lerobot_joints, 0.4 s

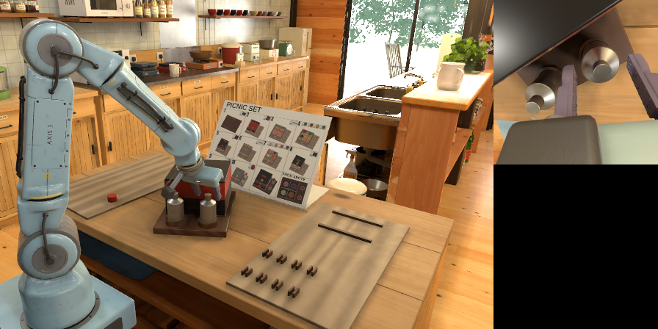R joints 29 3 7 133 22 30 -66, 424 -108 112, 40 8 -91, 18 -98 0, 50. Torso joints 402. Base. Camera -310 -752 563, 78 52 -36, 56 -83 2
{"j1.pos": 29.5, "j2.pos": 3.3, "j3.pos": 6.5, "j4.pos": 133.3, "j5.pos": 22.2, "j6.pos": 30.4, "j7.pos": -66.1, "grip.pos": 70, "t1.pos": 402.4, "forward.pos": 0.0, "left.pos": 0.0, "turn_left.pos": 0.0}

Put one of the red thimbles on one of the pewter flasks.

{"j1.pos": 23.5, "j2.pos": -3.8, "j3.pos": 11.6, "j4.pos": 129.4, "j5.pos": 3.7, "j6.pos": 42.5, "j7.pos": -43.5, "grip.pos": 59, "t1.pos": 402.4, "forward.pos": 0.0, "left.pos": -0.1, "turn_left.pos": 0.0}
